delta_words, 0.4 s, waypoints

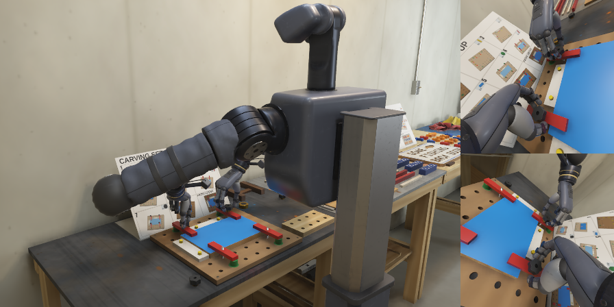R -5 575 1357, 0 100 0, -81 0 -59, 36, tips 15 21 124, 23 72 125, 7 72 125, -10 41 65, -22 40 58. L -154 576 1223, 0 100 0, -5 0 -100, 36, tips 15 -21 124, 23 -73 125, 6 -72 126, -10 -41 66, -22 -40 59. Base. Camera 628, 0 26 96, 100 0 0

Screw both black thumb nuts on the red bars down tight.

R left 1 near 1 ccw 43 close 2t500502500i500498500m500498500r500500501l501500501 L left 2 away 1 ccw 48 close 11t500495500i500505500m500506500r500500500l500500501 B500500500
